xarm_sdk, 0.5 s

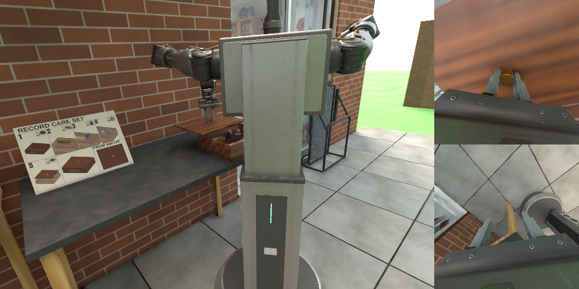R 537 -238 182, 0 0 -100, -91 -41 0, 62. L 405 339 157, 0 0 -100, -38 92 0, 27. Base. Camera -879 18 491, 91 21 -35, 20 -98 -7
right.set_servo_cartesian([537.3, -238.2, 182.1, 179.9, -0.1, -65.8])
right.set_gripper_position(480)
left.set_servo_cartesian([405.2, 339.3, 157.4, -180.0, 0.1, -157.5])
left.set_gripper_position(210)
base.move(0.0, 0.0, 0.0)

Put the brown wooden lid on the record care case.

right.set_servo_cartesian([536.8, -238.6, 182.0, 179.9, -0.1, -65.8])
left.set_servo_cartesian([387.2, 217.5, 153.5, -179.9, 0.1, -158.5])
left.set_gripper_position(0)
